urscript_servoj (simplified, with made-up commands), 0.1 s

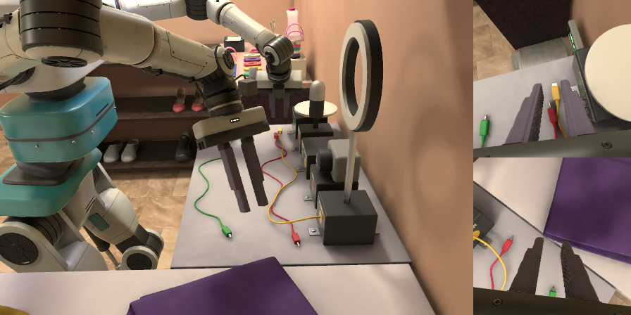R joints 111 36 -123 107 -104 84 -51, 505 -277 122, 26 -42 -87, -85 -52 0, 26. L joints 96 20 -119 66 -96 88 -48, 577 285 71, 3 50 -87, 100 -8 -1, 27. Torso joints 337. Base. Camera 527 -859 529, -7 88 -47, 100 5 -5
right: servoj([1.9324, 0.6203, -2.1423, 1.8648, -1.8110, 1.4672, -0.8900])
right: rq_move(202)
left: servoj([1.6795, 0.3438, -2.0843, 1.1583, -1.6700, 1.5289, -0.8328])
left: rq_move(202)
set_torso([0.337])
set_base([0.000, 0.000, 0.0000])

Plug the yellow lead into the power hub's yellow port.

left: servoj([1.6700, 0.3369, -2.0881, 1.1452, -1.6829, 1.5115, -0.8351])
left: rq_move(216)
set_base([0.000, 0.000, -0.0002])
